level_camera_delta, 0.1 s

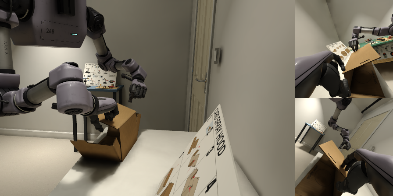R -143 235 703, 14 88 46, 30 -48 83, 41, tips 15 19 125, 23 76 125, 5 74 125, -11 40 66, -27 38 60. L -74 222 989, -23 85 -46, -29 39 87, 12, tips 16 -27 109, 22 -64 110, 5 -44 74, -11 -40 66, -27 -37 59. Base. Camera 385, 1 20 98, 100 -3 0

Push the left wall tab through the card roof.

R502503500499500500498t500499499i500497500r500500500l500500500 L506507526489492523494t500496500i500505500m500500500r500500501l500500500 B500500500
